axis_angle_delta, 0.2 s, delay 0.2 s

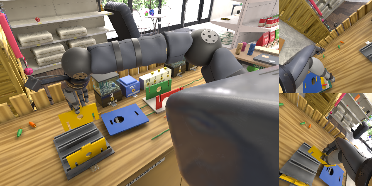R 574 68 154, 1 0 -100, 100 6 1, 1, tips 16 38 124, 22 54 126, 4 53 124, -13 49 122, -28 51 109. L 580 341 250, 0 0 -100, -100 0 0, 96, tips 15 12 123, 21 -106 124, 4 -106 125, -13 -107 122, -28 -104 102. Camera 91 129 501, 69 -46 -56, -57 -82 -3

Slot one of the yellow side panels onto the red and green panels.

right position: 0.1 -9.3 1.6; rotation: 0.00 0.02 -1.00 18.0; gripper: 0.0; thumb: 0.2 1.9 -0.8; index: -0.1 -1.3 -0.6; middle: 0.0 -0.3 -0.2; ring: 0.1 -0.4 -0.2; little: 0.0 0.0 0.0
left position: 0.0 -0.1 0.0; rotation: 0.99 -0.11 0.09 0.1
